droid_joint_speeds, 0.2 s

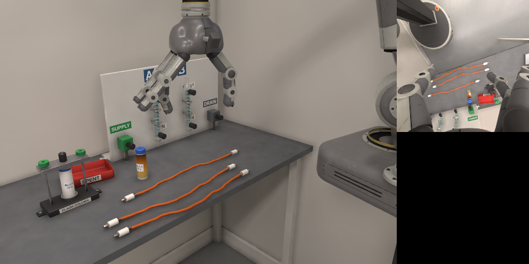R joints -35 8 30 102 -29 85 -36, 278 420 381, 0 0 -100, 20 98 0, 119, tips 0 -75 176, 30 124 158, 0 68 178, -30 124 158. Torso joints 783. Base. Camera -349 781 581, 81 -47 -35, -51 -86 -2

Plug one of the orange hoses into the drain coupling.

[0.28, -0.14, -0.20, 0.45, 0.26, -0.44, 0.07, 0.34, 0.000, 0.020, -0.001, 0.000, 0.000, 0.000, 0.000, -0.039, -0.002, 0.000, 0.000, 0.000, 0.000, 0.000, 0.000, 0.00]
